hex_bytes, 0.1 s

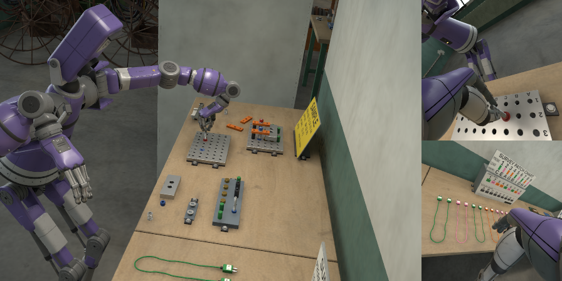R -307 636 871, 0 100 0, 76 0 -65, 96, tips 15 -12 123, 21 106 124, 4 106 125, -13 107 122. L 40 870 1692, 0 100 0, 96 0 29, 2, tips 16 -34 125, 17 -59 126, 6 -44 65, -10 -42 58. Base. Camera 954, 3 48 88, 100 -7 0

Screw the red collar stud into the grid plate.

8008008008008008000008008008008008008008008008008008008007FB7FE8018078015DDE0B8008008007F48048008007F381A800800827800800800
